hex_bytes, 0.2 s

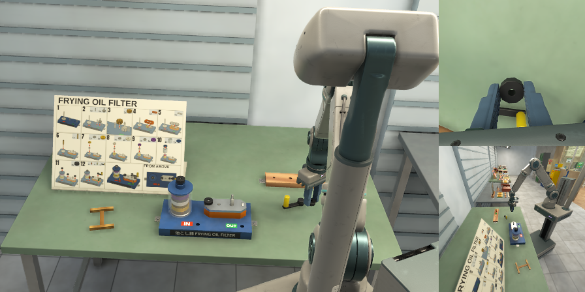R 328 964 1215, 1 100 -1, -82 0 -58, 27. Base. Camera 1060, 2 54 84, 100 -4 0

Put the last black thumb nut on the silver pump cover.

670A087B5806802477D3F800800800
